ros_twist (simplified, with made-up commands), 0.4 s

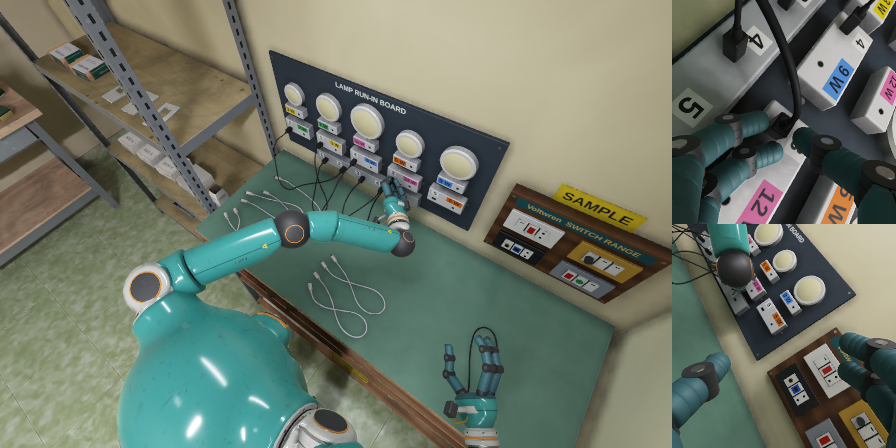R 381 -367 259, 80 60 7, 27 -46 85, 79, tips 0 -48 146, 12 47 147, -12 48 147. L 718 29 210, 78 62 -10, -30 51 81, 11, tips 0 15 145, 12 -19 146, -12 -8 144. Base. Camera 104 -300 1024, 40 38 -83, 61 -79 -7

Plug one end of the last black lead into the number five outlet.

right_twist: {linear: {x: 0.000, y: 0.000, z: 0.000}, angular: {x: 0.00, y: 0.00, z: 0.00}}
right_gripper: {position: 0.080}
right_thumb: {thumb_x: 0.000, thumb_y: 0.000, thumb_z: 0.000}
right_index: {index_x: 0.000, index_y: 0.000, index_z: 0.000}
right_middle: {middle_x: 0.000, middle_y: 0.000, middle_z: 0.000}
left_twist: {linear: {x: -0.006, y: -0.004, z: 0.001}, angular: {x: 0.00, y: 0.00, z: 0.00}}
left_gripper: {position: 0.025}
left_thumb: {thumb_x: 0.000, thumb_y: 0.009, thumb_z: 0.000}
left_index: {index_x: 0.000, index_y: -0.003, index_z: 0.000}
left_middle: {middle_x: 0.000, middle_y: -0.022, middle_z: 0.004}
cmd_vel: {linear: {x: 0.000, y: 0.000}, angular: {z: 0.000}}
